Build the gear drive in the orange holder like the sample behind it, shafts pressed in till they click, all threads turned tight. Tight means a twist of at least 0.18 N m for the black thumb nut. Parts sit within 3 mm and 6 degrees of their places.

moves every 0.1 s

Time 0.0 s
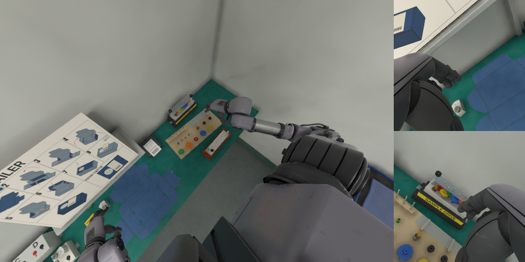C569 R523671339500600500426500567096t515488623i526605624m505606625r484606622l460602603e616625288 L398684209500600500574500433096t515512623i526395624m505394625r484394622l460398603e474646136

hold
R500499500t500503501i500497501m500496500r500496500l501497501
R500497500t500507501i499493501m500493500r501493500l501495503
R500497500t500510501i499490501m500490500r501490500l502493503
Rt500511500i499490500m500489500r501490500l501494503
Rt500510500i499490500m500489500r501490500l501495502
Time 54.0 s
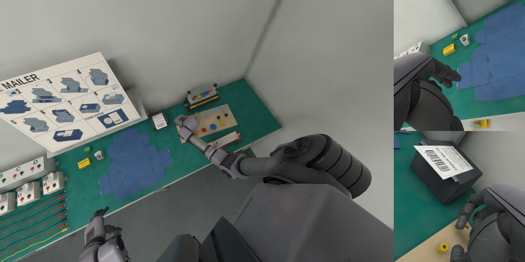C569 R471720344496600503429495570012t515528608i523565610m505544574r489540566l473538559e540650267 L402681208500600500574500433096t515512623i526395624m505394625r484394622l460398603e478644135

R500518500
R500519500i500498500
R500519499t500504500i499495500
R500516499
R500509499t500504500i499495500
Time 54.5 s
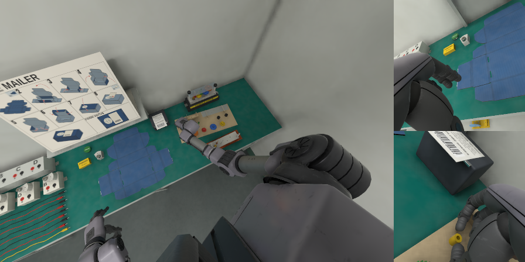C569 R471730343497600503429495570007t515530608i522561610m505544574r489540566l473538559e538649270 L402681208500600500574500433096t515512623i526395624m505394625r484394622l460398603e478644135

Ri499495500
R500500500t500502500i499495500
R500500500t500503500i499495500
Rt500503500i500500499
Rt501501499i500498498
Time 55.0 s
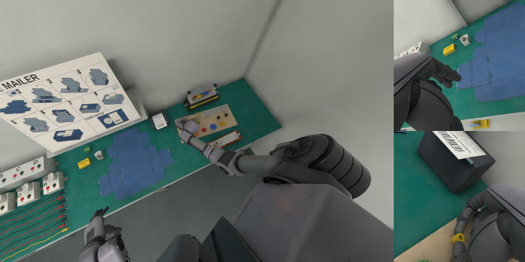C569 R471730344496600503429495570002t515533609i522556610m505544574r489540566l473538559e538649270 L402681208500600500574500433096t515512623i526395624m505394625r484394622l460398603e478644135

Rt501503498i500496497m500500497r500500498l500500498
Ri499494497r500500497
R500499500i500495499m500500497l500500497
R500492500t501502499i500497499m500500497r500500497
R502483499i500498499m500500497r500500497l500500498
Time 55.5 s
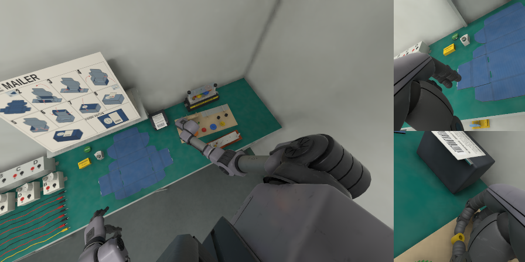C569 R471730344497600503429495570001t515533608i522555610m505544571r489540563l473538557e538649270 L402681208500600500574500433096t515512623i526395624m505394625r484394622l460398603e478644135

R513474494500502499500m500500497l500501498
R526470489500504500500r500501498
R539475483500506500500
R547481481500508500500
R550485479500508500500i500497498
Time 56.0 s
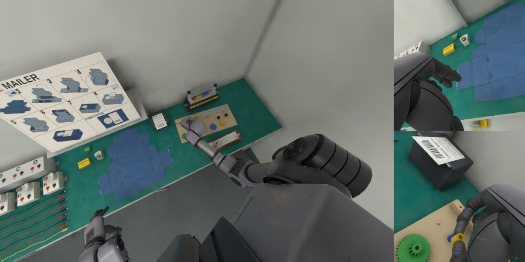C569 R482717339497600504433495574001t515533608i522555609m505544568r488541560l473539554e553653257 L402681208500600500574500433096t515512623i526395624m505394625r484394622l460398603e477644135

R552485478500508500500t501503499i500496498m500500499r500501499l500500499
R552486478500508499500t501504499m500501498r500501498l500501498
R551486479500509499500i500496498m500500497r500501498
R550486480500509500500m500500497r500501498l500501498
R551486479499509500500t501505498i500495498m500501498r500501498
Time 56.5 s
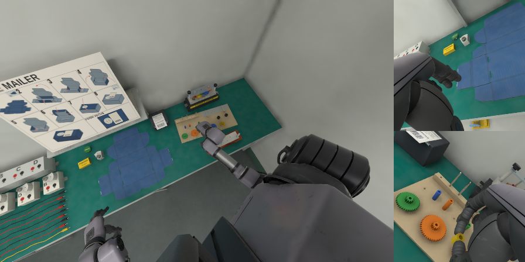C569 R510709327497600505447495585001t515533608i522555609m505544565r488542557l472540552e576651242 L402681208500600500574500433096t515512623i526395624m505394625r484394622l460398603e477644135

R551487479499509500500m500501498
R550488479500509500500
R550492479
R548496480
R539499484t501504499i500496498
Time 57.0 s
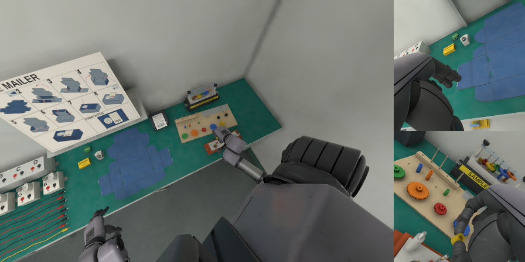C569 R536704316498600505457495590001t515534608i522555610m505545563r488543556l472540551e601639233 L402681208500600500574500433096t515512623i526395624m505394625r484394622l460398603e477644135

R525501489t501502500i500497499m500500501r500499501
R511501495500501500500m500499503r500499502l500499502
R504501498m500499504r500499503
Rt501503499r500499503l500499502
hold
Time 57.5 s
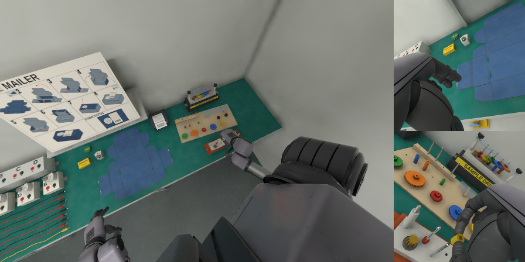C569 R543704313498600505457495590001t515533608i522554610m505544566r488542558l473539553e608635232 L402681208500600500574500433096t515512623i526395624m505394625r484394622l460398603e478644135

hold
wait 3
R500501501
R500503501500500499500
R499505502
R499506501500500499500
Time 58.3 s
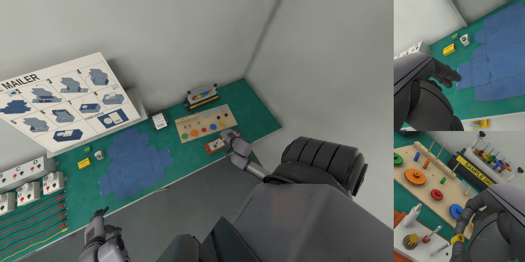C569 R543706314499600504457495590001t515533608i522554610m505544567r488541560l473539554e607635232 L402681208500600500574500433096t515512623i526395624m505394625r484394622l460398603e478644135

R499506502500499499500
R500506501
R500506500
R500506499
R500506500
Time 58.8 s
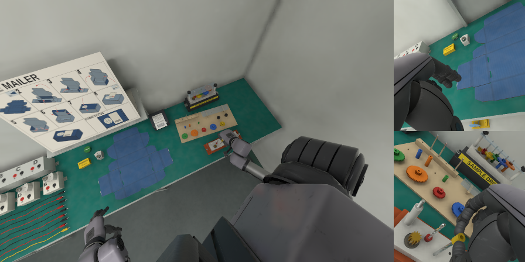C569 R543708314499600505456496590001t515533608i522554610m505544567r488541560l473539554e606636233 L402681208500600500574500433096t515512623i526395624m505394625r484394622l460398603e478644135

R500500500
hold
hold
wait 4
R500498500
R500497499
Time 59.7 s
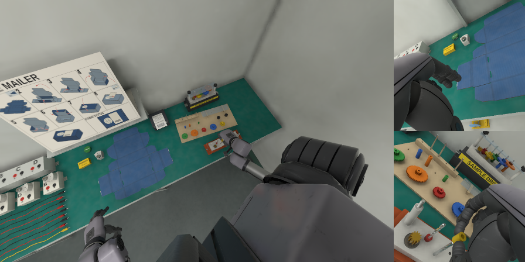C569 R543708314499600504456496590001t515533608i522554610m505544567r488541560l473539554e606636233 L402681208500600500574500433096t515512623i526395624m505394625r484394622l460398603e478644135

R500497499
hold
hold
hold
R500501500
R500504500
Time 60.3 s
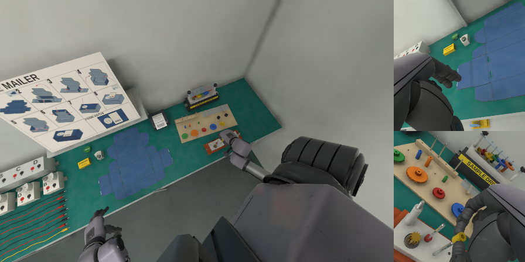C569 R543707314500600504456496590001t515533608i522554610m505544567r488541560l473539554e606636232 L402681208500600500574500433096t515512623i526395624m505394625r484394622l460398603e478644135

R500506500
R500506500
hold
hold
R500500500
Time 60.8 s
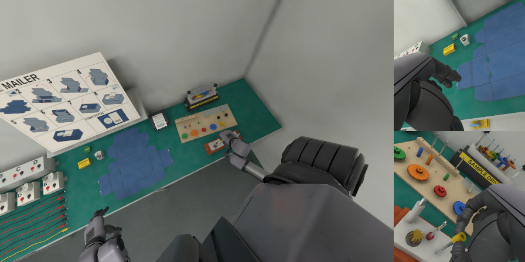C569 R543709314500600504456496590001t515533608i522554610m505544567r488541560l473539554e605637232 L402681208500600500574500433096t515512623i526395624m505394625r484394622l460398603e478644135

hold
R500501500
R500508500
R500516500
R500524500
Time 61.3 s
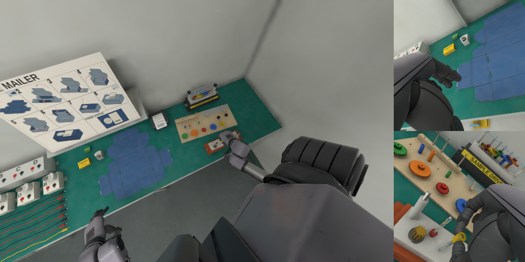C569 R543714314500600504456496590001t515533608i522554610m505544567r488541560l473539554e604637233 L402681208500600500574500433096t515512623i526395624m505394625r484394622l460398603e478644135

R500528500t500502499i500498499m500500501l500500501
R500525500t500501500i500499500
R500518500t500499500i500501500m500500499l500500499
R500510500m500500499l500500499
Rt500499500i500501500
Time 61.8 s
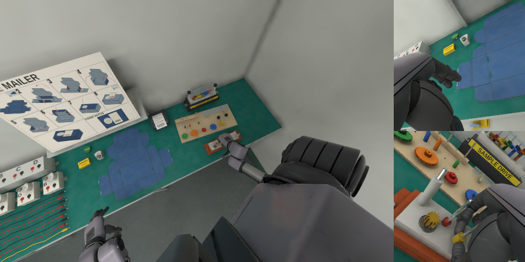C569 R543723314500600504456496590003t515532609i522556610m505544566r488541560l473539554e601640234 L402681208500600500574500433096t515512623i526395624m505394625r484394622l460398603e478644135

Rt500499500i500501500
Rt500497500i500503500
Rt501494500i501508500m500500502r500500502l500500502
R500497500t501496500m500500505r500499504l500499504
R500489500t500499500i500505499m500500506r500499504l500499504
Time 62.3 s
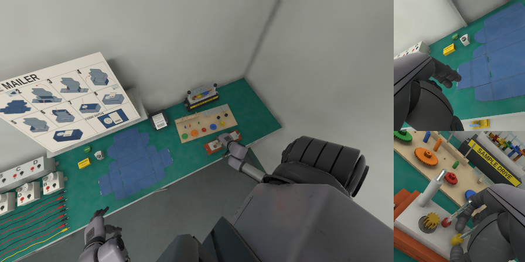C569 R543722314499600504456496590012t516527609i522563610m505544570r489541563l473538556e601640234 L402681208500600500574500433096t515512623i526395624m505394625r484394622l460398603e478644135

R500478501m500500505r500499504l500499503
R501464501t500502500l500500502
R498455502t500501500
R493453506m500500501l500500501
R484460514
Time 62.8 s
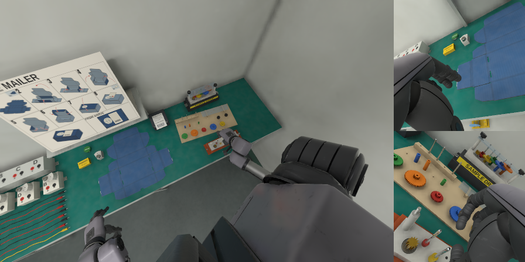C569 R541702315499600504456496590010t515529609i522564609m505544574r489540566l473538559e606636233 L402681208500600500574500433096t515512623i526395624m505394625r484394622l460398603e478644135

R474472525
R470485528
R475491522
R486495512
R495498505
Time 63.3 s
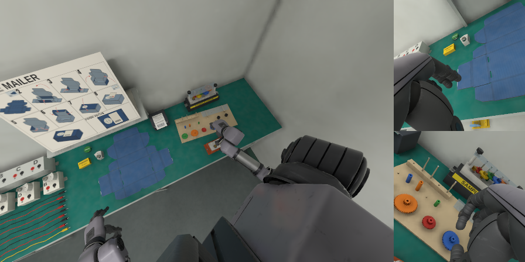C569 R530696325500600504456496590010t515529609i522564609m505544574r489540566l473538559e597644242 L402681208500600500574500433096t515512623i526395624m505394625r484394622l460398603e478644135

hold
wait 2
Rt500500501i500501502
Rt500494507i501508510m500501509
Rt500482514i502523516m500507529
Rt500469514i503533512m500534546
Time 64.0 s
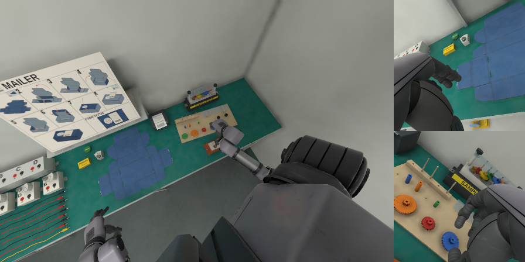C569 R530696326500600504456496590022t515522616i523574621m505544586r489540566l473538559e596644242 L402681208500600500574500433096t515512623i526395624m505394625r484394622l460398603e478644135

Rt500469508i502528505m500554540
Rt500478501i502518499m500551521
Rm500532504
Rt500495498i500503499m500514499
Rt500497499
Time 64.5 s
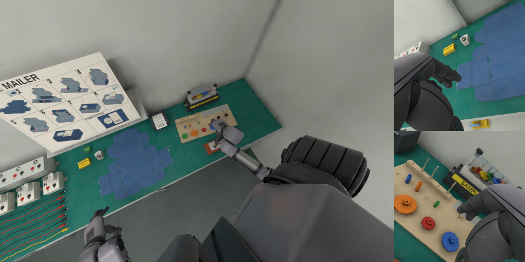C569 R530696326499600504456496590096t515489623i526604625m505604625r489540566l473538559e596644242 L402681208500600500574500433096t515512623i526395624m505394625r484394622l460398603e478644135

Rt500504501i500499500m500499500
R496505503499501500500t500509501i499495501m500494500
R491511508499503500500t500512501i499492500m500491500
R482520516498505500500t500511500i499493499m500489500
R476529523497507500500t500511500i499494498m500489500
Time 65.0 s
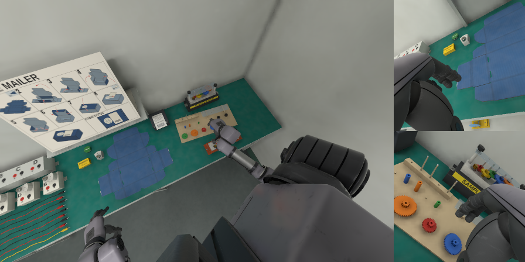C569 R526700329500600503460497592080t515500624i525595626m505597625r489540566l473538559e591647244 L402681208500600500574500433096t515512623i526395624m505394625r484394622l460398603e478644135

R472535527497507500500t500511500i499494499m500489500
R472535526499505500500t500511500i499492500m500489500
R478530520t500506500i499490500m500489500
R485522514t500504500i499489500m500495500
R493512507t500503500i499495500m500495500
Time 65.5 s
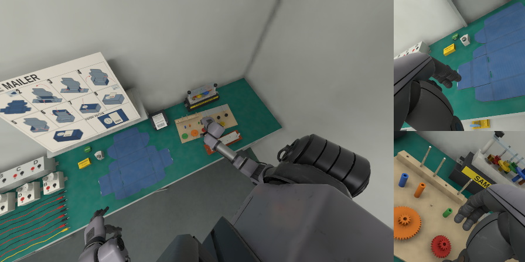C569 R515716340500600500466500594053t515513624i524582625m505580625r489540566l473538559e573652255 L402681208500600500574500433096t515512623i526395624m505394625r484394622l460398603e478644135

R497504503500500500500t500503500i500495500m500497500
Rt500501500i500499500m500499500
Rt500505500i500496500m500498500r500500499l500500499
R501500500t500501500i500499500m500499500r500500501l500500501
R501504500t500503500i500498500m500498500r500500501l500500501
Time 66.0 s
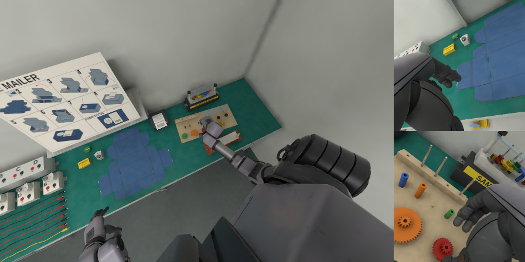C569 R514717341500600500466500594044t515518624i523577625m505577625r489540565l473538559e572652256 L402681208500600500574500433096t515512623i526395624m505394625r484394622l460398603e478644135

R500510500t500499500i500501500m500499500r500500501l500500501
R500515500
R500518499t500501500i500499500m500499500
R500517499t500504500i500495500m500496500
R500514499t500505500m500495500
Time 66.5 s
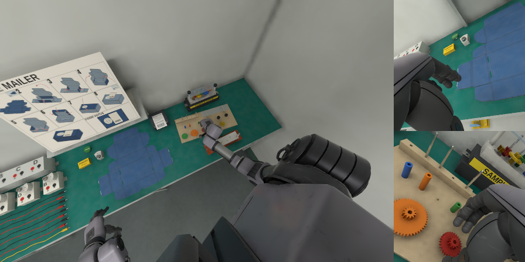C569 R514724340500600500466500594042t515518624i523575625m505575625r489540566l473538560e571653256 L402681208500600500574500433096t515512623i526395624m505394625r484394622l460398603e478644135

R500509500t500504500i500496500m500495500
Rt500504500i500496500m500495500
Rt500504500i500496500m500495500
Rt500504500i500496500m500495500
R500500500t500501500i500496500m500498500
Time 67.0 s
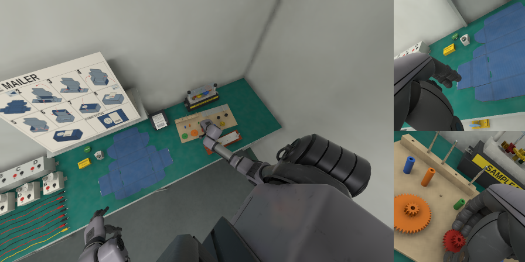C569 R514726340500600500466500594030t515524624i522569625m505568625r489540566l473538560e570653257 L402681208500600500574500433096t515512623i526395624m505394625r484394622l460398603e478644135

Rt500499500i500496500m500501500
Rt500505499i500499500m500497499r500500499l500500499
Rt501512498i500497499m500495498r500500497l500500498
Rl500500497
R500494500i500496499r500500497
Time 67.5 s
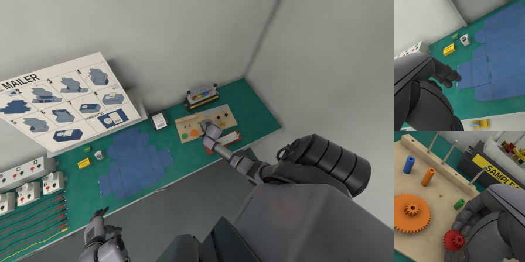C569 R514726340500600500466500594028t515525624i522568625m505567625r489540564l473538558e570653257 L402681208500600500574500433096t515512623i526395624m505394625r484394622l460398603e478644135

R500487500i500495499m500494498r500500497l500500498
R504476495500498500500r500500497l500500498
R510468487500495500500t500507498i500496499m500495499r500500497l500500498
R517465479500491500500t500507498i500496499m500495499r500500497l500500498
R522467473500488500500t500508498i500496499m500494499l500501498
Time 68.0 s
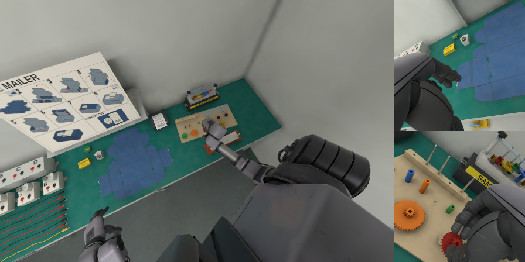C569 R517714336500600500460500592014t516534623i522563624m505562624r489540559l473538555e578651251 L402681208500600500574500433096t515512623i526395624m505394625r484394622l460398603e478644135

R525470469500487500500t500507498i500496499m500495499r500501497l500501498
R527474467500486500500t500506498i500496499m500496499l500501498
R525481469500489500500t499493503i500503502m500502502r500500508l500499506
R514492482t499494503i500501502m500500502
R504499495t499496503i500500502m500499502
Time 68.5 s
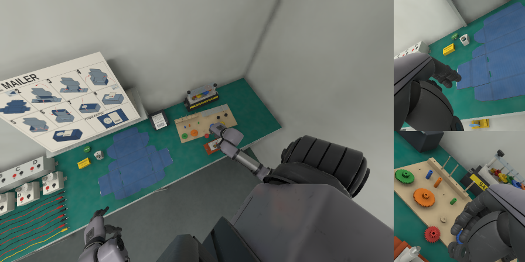C569 R529703321500600501444499583011t515535623i522562625m505559625r489540564l473537558e597644242 L402681208500600500574500433096t515512623i526395624m505394625r484394622l460398603e477644135

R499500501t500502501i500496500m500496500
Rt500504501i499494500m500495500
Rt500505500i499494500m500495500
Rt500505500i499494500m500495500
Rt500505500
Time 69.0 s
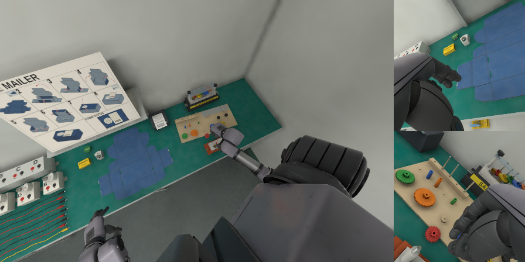C569 R529703322500600501444499583000t515539625i521554626m505552625r489540566l473537559e597644242 L402681208500600500574500433096t515512623i526395624m505394625r484394622l460398603e478644135

Rt500497502i501505502m500496497
Rt499480503i502523504m500489485
Rt500461501i504537502m500487466
Rt501457497i504538498m500495458
Rt501467496m500503467
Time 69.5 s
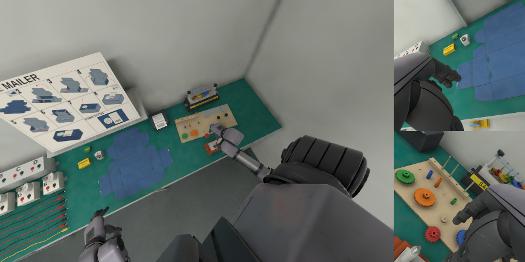C569 R529703322500600501444499583041t515507627i524588629m505538591r489540566l473537559e597644242 L402681208500600500574500433096t515512623i526395624m505394625r484394622l460398603e478644135

Rt500481496i502517496
hold
Rm500501498
hold
R499497501t500502501i499496501
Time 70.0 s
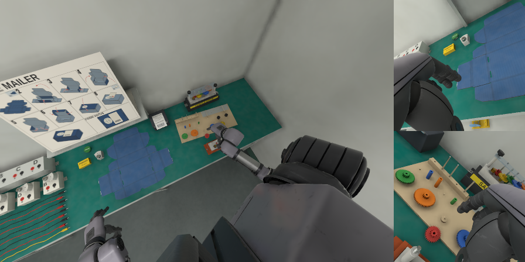C569 R529703322500600501444499583071t515488623i526604625m505543574r489540566l473537559e597644242 L402681208500600500574500433096t515512623i526395624m505394625r484394622l460398603e478644135

R497491502500499500500t500506501i499492501
R495488504502494500500t500509501i499490500
R494491505506484500500t500511501i499490500
R493496505509476499500t500511501i499490496
R491499506510472499500t500507500i499490491
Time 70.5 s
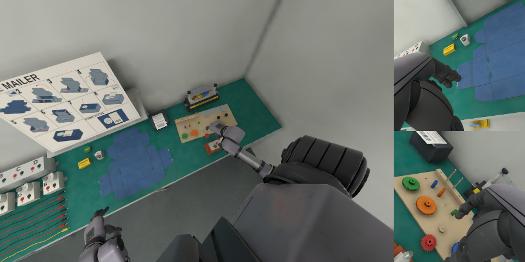C569 R526699324500600508429494570051t515500626i524589625m505543574r489540566l473537559e600643245 L402681208500600500574500433096t515512623i526395624m505394625r484394622l460398603e478644135

R489501508510471500500i499490487
R489503508510470500500t500501496i500491488
R490508508509473499500t500505493i499491493
R491517507507478499500t500508489i499490497
R493529505505485500500t500509486i499494499
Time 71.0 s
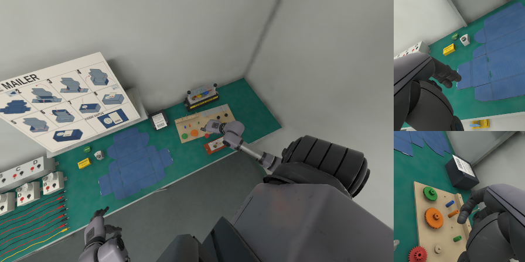C569 R521702328494597522405488528034t515509618i523573610m505543574r489540566l473537559e603642256 L402681208500600500574500433096t515512623i526395624m505394625r484394622l460398603e478644135

R496541503t500510490i499495500
R499543500t500510495
R500534499500499500500t500509499i500499500
R500520500t501502499i500496499
R500509500t500499500i500499500
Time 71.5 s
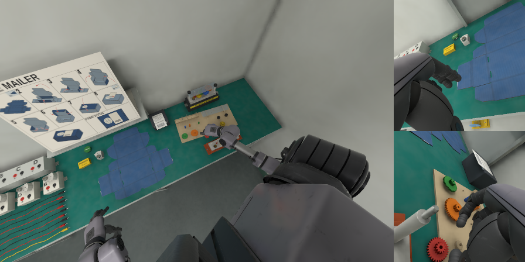C569 R520720329492597524403487521018t515523609i523567610m505543574r489540566l473537559e596646257 L402681208500600500574500433096t515512623i526395624m505394625r484394622l460398603e478644135

Rt500501500
Rt500501500i500500499
R501500500t500505499i500496498m500500498r500500499l500500499
R500503500t500502500i500501500m500501500r500499500l500500501
R500508501t500502500m500500501l500500501
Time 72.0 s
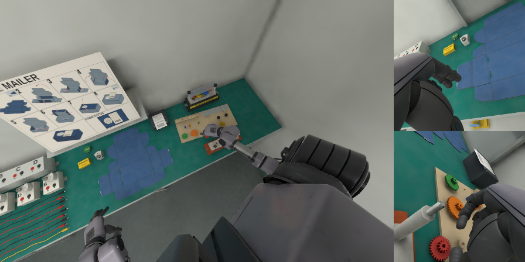C569 R520721329492597524403487521015t516525608i523566609m505544573r489540566l473537559e595646257 L402681208500600500574500433096t515512623i526395624m505394625r484394622l460398603e478644135

R499514502r500500501l500500501
R499518503
R499518503t500502500i500497500
R499515503t500505500i500495500
R499511502
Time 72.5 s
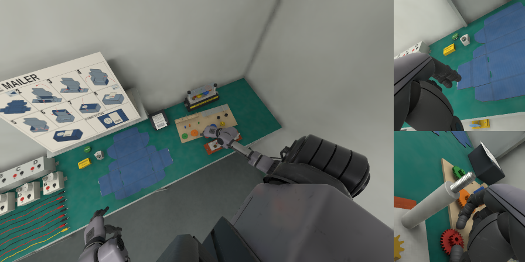C569 R519729330492597524403487521010t516528608i522564610m505543575r489540566l473537560e591648259 L402681208500600500574500433096t515512623i526395624m505394625r484394622l460398603e478644135

Ri500495500
Rt500502500i500495500
R501500500i500495500
Rt500502500i500495500
Rt500503500i500495500
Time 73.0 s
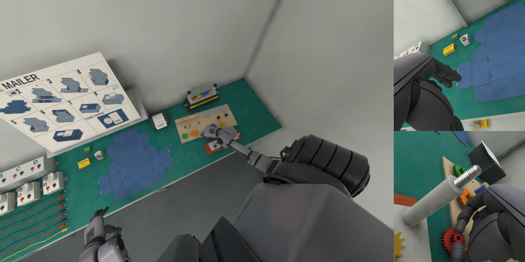C569 R519730330492597524403487521004t516532609i522557610m505543575r489540566l473537560e590648259 L402681208500600500574500433096t515512623i526395624m505394625r484394622l460398603e478644135

Rt500504500i500497500
Rt500501499i500499499m500500499l500500499
Rt501503498i500496497m500500498r500500498l500500498
Rt501505497i500494496m500500497r500500497l500500497
Rt501506497m500500497r500500497
R500496500t501507498i500493497m500500497r500500497l500500497
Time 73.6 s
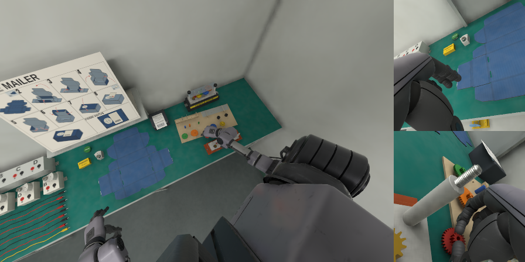C569 R519730330492597524403487521002t516533608i522556609m505543572r489540564l473537557e590648259 L402681208500600500574500433096t515512623i526395624m505394625r484394622l460398603e478644135

R500488500m500500497r500500497
R500475500m500500497r500500497l500500498
R500460501m500500497r500500497l500500498
R501452500500501500500
R503453498499504500500m500500497r500501497l500501498
